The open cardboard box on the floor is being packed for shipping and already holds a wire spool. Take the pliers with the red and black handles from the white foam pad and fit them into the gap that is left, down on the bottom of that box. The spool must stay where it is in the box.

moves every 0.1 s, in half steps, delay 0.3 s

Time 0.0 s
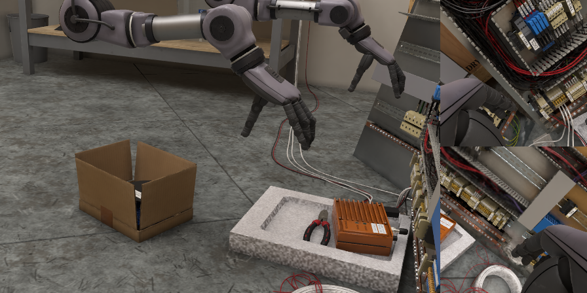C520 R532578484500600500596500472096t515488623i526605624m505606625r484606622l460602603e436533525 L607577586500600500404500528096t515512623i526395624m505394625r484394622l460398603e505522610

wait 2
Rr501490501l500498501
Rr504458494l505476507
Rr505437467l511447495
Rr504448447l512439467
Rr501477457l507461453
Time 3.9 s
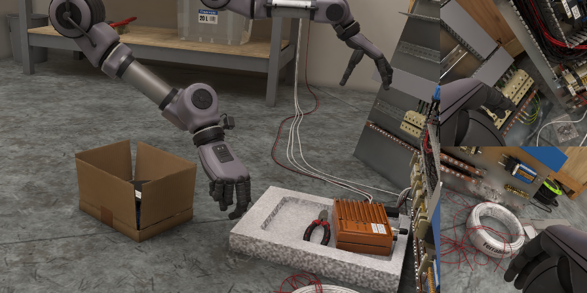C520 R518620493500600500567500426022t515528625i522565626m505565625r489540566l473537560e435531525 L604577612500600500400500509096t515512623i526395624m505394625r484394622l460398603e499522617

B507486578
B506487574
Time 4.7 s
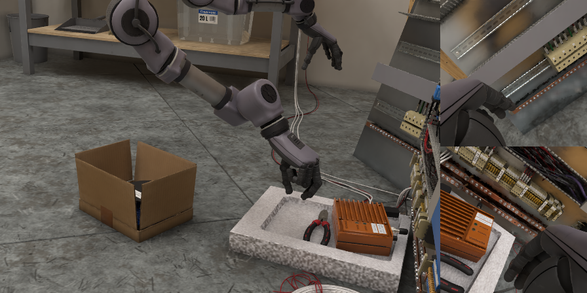C520 R554620521500600500592500461022t515528625i522565626m505565625r489540566l473537560e464531515 L582577666500600500406500466096t515512623i526395624m505394625r484394622l460398603e485522625

hold
hold
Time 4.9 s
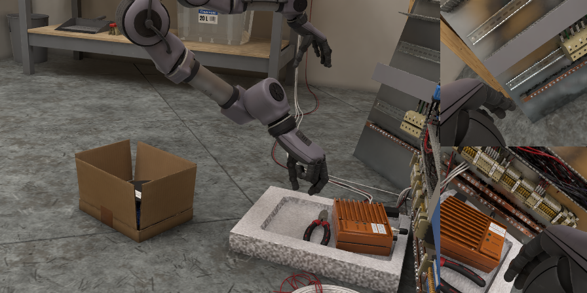C520 R558620526500600500594500466022t515528625i522565626m505565625r489540566l473537560e467531514 L577577672500600500408500460096t515512623i526395624m505394625r484394622l460398603e483522625

hold
hold
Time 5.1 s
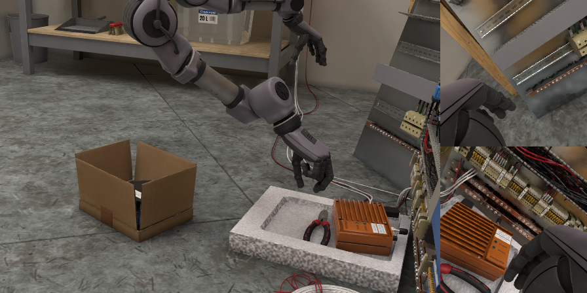C520 R560620527500600500595500469022t515528625i522565626m505565625r489540566l473537560e469531514 L575577674500600500409500458096t515512623i526395624m505394625r484394622l460398603e482522626

hold
R500506500 L500506500
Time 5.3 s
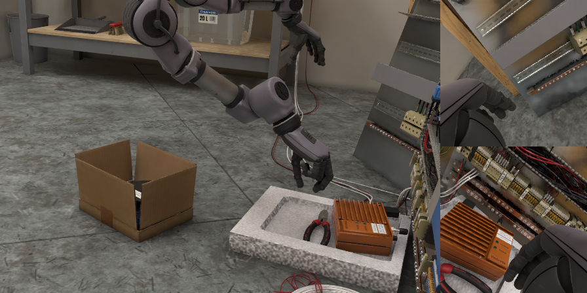C520 R559620527500600500595500468022t515528625i522565626m505565625r489540566l473537560e468531514 L575577674500600500409500458096t515512623i526395624m505394625r484394622l460398603e482522626

R498520501e500518500 L500520500e500518500
R500532500e497536499 L498532501e500536500
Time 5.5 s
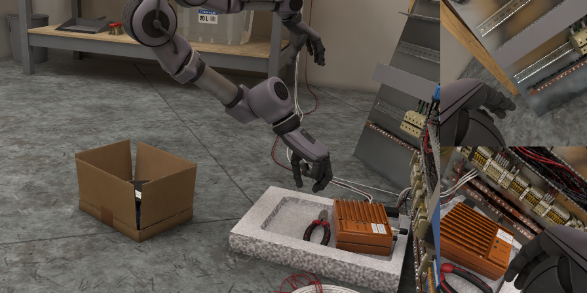C520 R559620527500600500595500468022t515528625i522565626m505565625r489540566l473537560e468531514 L575577674500600500409500459096t515512623i526395624m505394625r484394622l460398603e482522626

R500536500e497540499 L498536501e499542498
R499526498e498530501 L500526500e500530500
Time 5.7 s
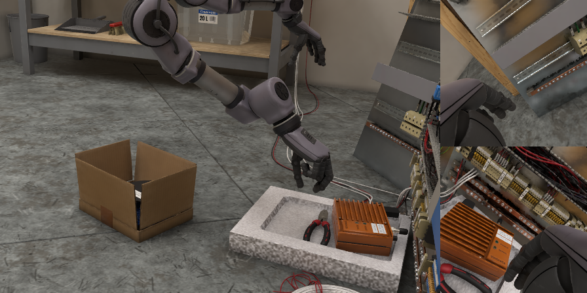C520 R559621527500600500595500468022t515528625i522565626m505565625r489540566l473537560e469533514 L575578674500600500409500459096t515512623i526395624m505394625r484394622l460398603e482523626

R500512500 L502512499
hold
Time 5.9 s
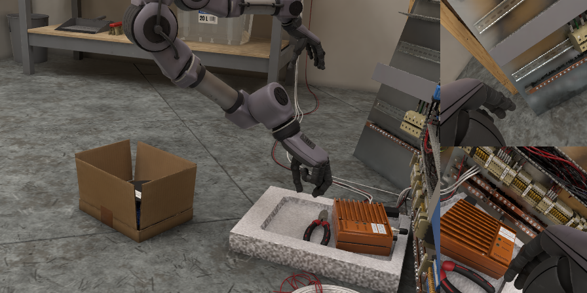C520 R559625527500600500595500468022t515528625i522565626m505565625r489540566l473537560e468537514 L575582674500600500409500458096t515512623i526395624m505394625r484394622l460398603e482528626

hold
hold
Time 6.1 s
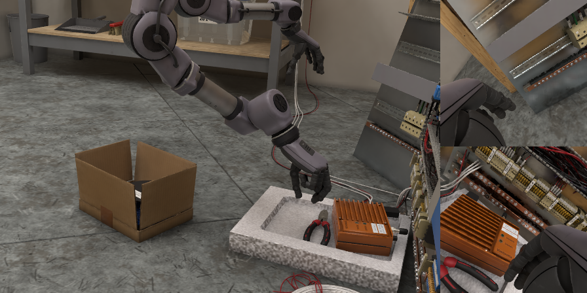C520 R559628527500600500595500468022t515528625i522565626m505565625r489540566l473537560e468539514 L575584674500600500409500458096t515512623i526395624m505394625r484394622l460398603e482530626

L498500501
R501508502
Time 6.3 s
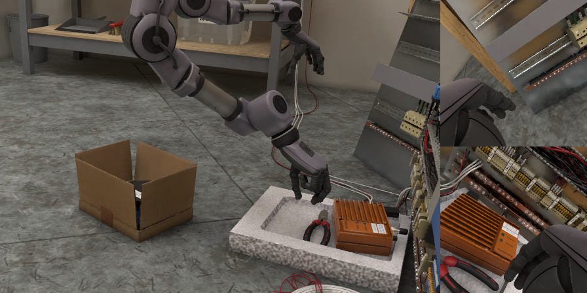C520 R559628527500600500595500468022t515528625i522565626m505565625r489540566l473537560e468539514 L575584674500600500409500458096t515512623i526395624m505394625r484394622l460398603e482530626

R511540515
R519572526500498500500
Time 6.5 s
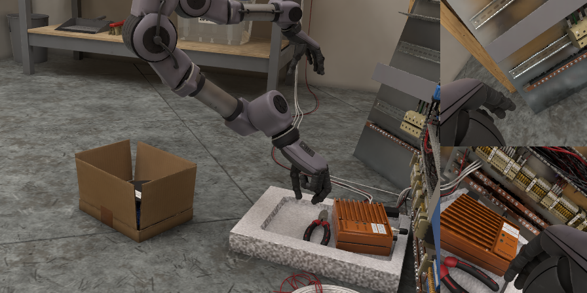C520 R559628527500600500595500468022t515528625i522565626m505565625r489540566l473537560e468539514 L575584674500600500409500458096t515512623i526395624m505394625r484394622l460398603e482530626

R520584523
R512578514
